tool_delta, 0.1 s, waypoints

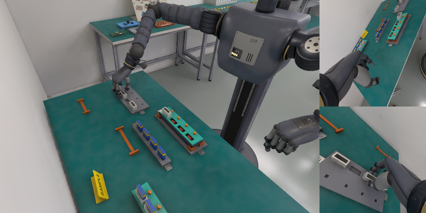R -187 610 839, 0 100 0, -83 0 -56, 16, tips 15 29 125, 24 61 125, 6 61 126, -10 40 66, -21 39 60. L 357 463 366, 2 100 0, 100 -2 -2, 27, tips 15 -18 124, 15 -76 125, 7 -43 74, -10 -40 66, -21 -39 59. Base. Camera 646, 1 64 77, 100 -1 0

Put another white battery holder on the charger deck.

R500500499500500500484t503531487i497485495m499487494r500500498l501500498 L500499500500500501501t500500500i500500500m500500500r500500500l500500500 B500500500
